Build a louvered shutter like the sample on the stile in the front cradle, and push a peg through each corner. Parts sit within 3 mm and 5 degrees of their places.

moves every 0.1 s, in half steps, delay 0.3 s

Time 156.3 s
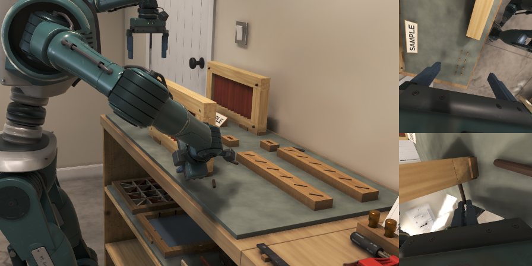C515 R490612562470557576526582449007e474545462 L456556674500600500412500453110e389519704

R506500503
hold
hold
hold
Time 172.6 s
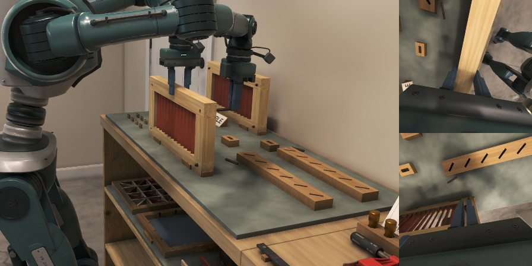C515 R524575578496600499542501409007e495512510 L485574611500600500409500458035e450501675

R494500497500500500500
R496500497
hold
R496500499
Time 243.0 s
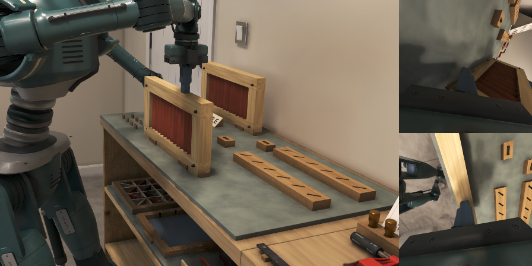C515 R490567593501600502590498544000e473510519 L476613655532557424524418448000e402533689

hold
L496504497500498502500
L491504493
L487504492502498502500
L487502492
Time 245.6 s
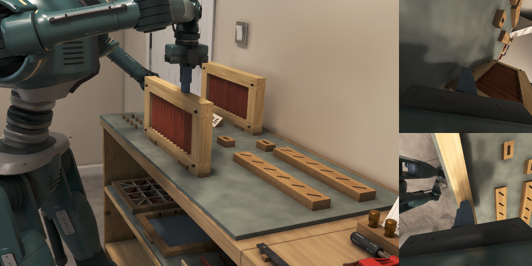C515 R490566593500600501590499544000e472508519 L478611654534559427527419447000e401531689

R489466448500500498514 L521424452527500512521e510452499
R485472421 L515422450529500512500e518454499
R479482404500500500528 L511422449530500514514e524462501
R478490398 L507422449532500515500e536478503
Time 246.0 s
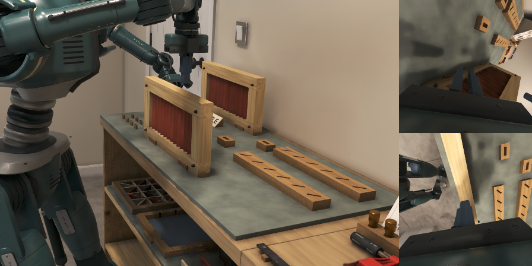C515 R490558589501600502590499544000e472504512 L486595646529572437532430435022e404520690

R478494396500500502526 L503422448532500515514e550494507
R477498394 L495422447532500515500e565510509
R476500396498500502521 L487424446532498515510e590526507
R477500394 L480428443532498515500e617544502
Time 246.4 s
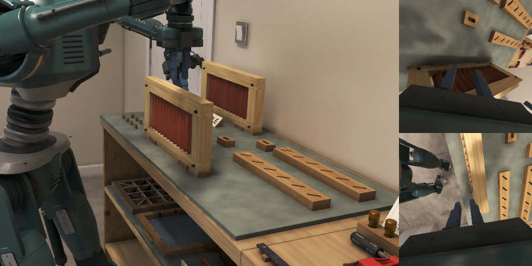C515 R486554568502600502590498544030e471502489 L488578635520587456537452421045e412514691

R479500394498500502509 L472430442530498514500
R479502394 L464432438526498514500
R478502396 L459436436524500514500
R476504396e434514412 L459438436521502511500e661510416
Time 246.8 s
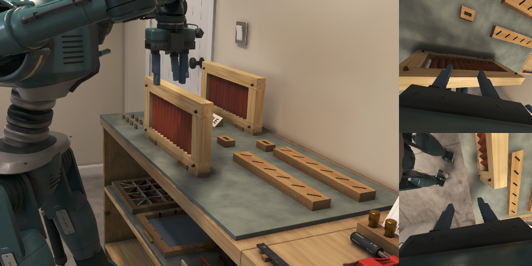C515 R481554544501600502590498544060e463503467 L484561623510597479541477412059e436523691

R478506400e430514422 L462440438515502508500e621462418
R483504421e440514439 L469450447509500505500e577446438
R487502446 L481466463e540458461
R494500473 L490484482e517478480
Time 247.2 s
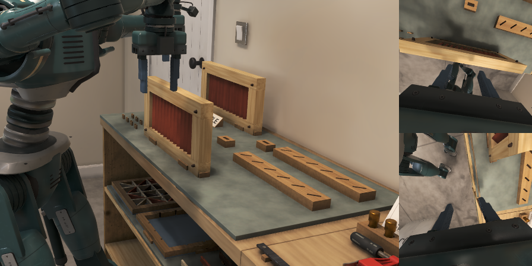C515 R476554521501600501590498544060e449506447 L476547609503600497542496409059e470525675

Le503490494
L500500500
hold
hold
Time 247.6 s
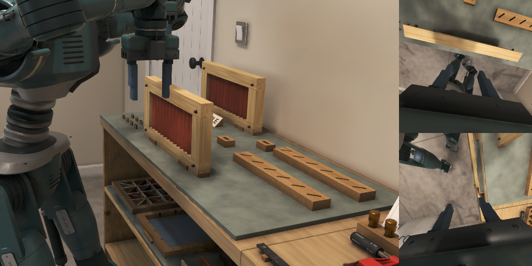C515 R474555511501600501590498544060e443508442 L472540602501600500543500410059e476519670

hold
hold
L500500498
hold
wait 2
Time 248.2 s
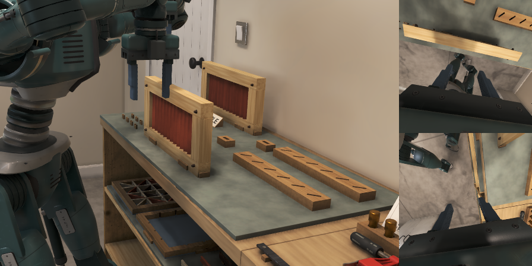C515 R474555511501600501590499544060e443508442 L472540602501600500543500410059e476519670

hold
hold
hold
hold
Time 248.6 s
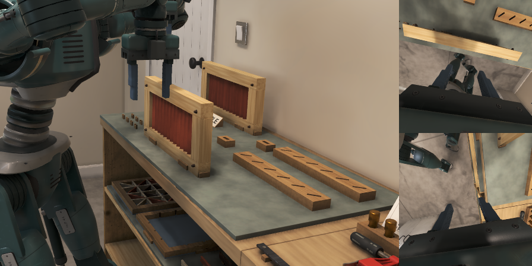C515 R474555511501600501590499544060e443508442 L473540602501600500543500410059e476519670

hold
hold
hold
hold
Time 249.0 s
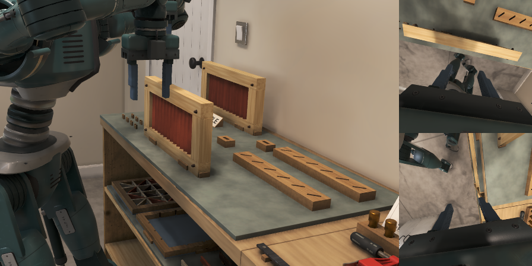C515 R474555511501600501590499544060e443508442 L473540602501600500543500410059e476519670

hold
hold
hold
hold
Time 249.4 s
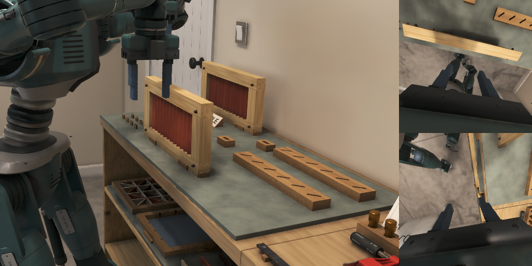C515 R474555511501600501590499544060e443508442 L473540602501600500543500410059e476519670

done
